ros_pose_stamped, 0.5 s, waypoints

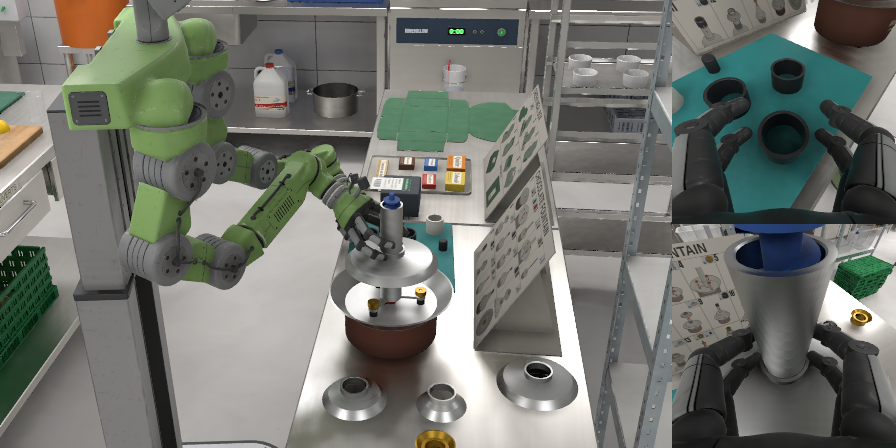R 493 -28 243, 74 -49 -47, -55 -83 0, 42, tips 18 -29 147, 18 29 147, -18 33 147, -18 -33 147. L 462 371 49, 47 -73 -50, -84 -54 0, 75, tips 19 46 147, 18 -45 147, -18 -45 147, -18 45 147. Base. Camera 365 -1576 1149, 0 87 -48, 100 -2 -3
right_pose: {position: {x: 0.4929, y: -0.0281, z: 0.2428}, orientation: {x: 0.820, y: -0.247, z: 0.494, w: 0.150}}
right_gripper: {position: 0.0421}
right_thumb: {thumb_x: 0.0184, thumb_y: -0.0288, thumb_z: 0.1466}
right_index: {index_x: 0.0184, index_y: 0.0292, index_z: 0.1468}
right_middle: {middle_x: -0.0184, middle_y: 0.0331, middle_z: 0.1469}
right_ring: {ring_x: -0.0184, ring_y: -0.0331, ring_z: 0.1469}
left_pose: {position: {x: 0.4622, y: 0.3712, z: 0.0487}, orientation: {x: 0.760, y: -0.416, z: 0.439, w: 0.240}}
left_gripper: {position: 0.0750}
left_thumb: {thumb_x: 0.0185, thumb_y: 0.0455, thumb_z: 0.1467}
left_index: {index_x: 0.0184, index_y: -0.0454, index_z: 0.1469}
left_middle: {middle_x: -0.0184, middle_y: -0.0451, middle_z: 0.1468}
left_ring: {ring_x: -0.0184, ring_y: 0.0453, ring_z: 0.1468}
base: {forward: 0.0000, left: 0.0000, turn_left: 0.000}

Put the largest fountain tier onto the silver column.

right_pose: {position: {x: 0.4928, y: -0.0284, z: 0.1902}, orientation: {x: 0.821, y: -0.246, z: 0.493, w: 0.149}}
right_gripper: {position: 0.0423}
right_thumb: {thumb_x: 0.0184, thumb_y: -0.0293, thumb_z: 0.1468}
right_index: {index_x: 0.0184, index_y: 0.0292, index_z: 0.1470}
right_middle: {middle_x: -0.0184, middle_y: -0.0069, middle_z: 0.1309}
right_ring: {ring_x: -0.0184, ring_y: 0.0069, ring_z: 0.1318}
left_pose: {position: {x: 0.4622, y: 0.3710, z: 0.0488}, orientation: {x: 0.760, y: -0.416, z: 0.439, w: 0.239}}
left_thumb: {thumb_x: 0.0185, thumb_y: 0.0458, thumb_z: 0.1470}
left_index: {index_x: 0.0184, index_y: -0.0458, index_z: 0.1469}
left_middle: {middle_x: -0.0184, middle_y: -0.0449, middle_z: 0.1469}
left_ring: {ring_x: -0.0184, ring_y: 0.0456, ring_z: 0.1468}
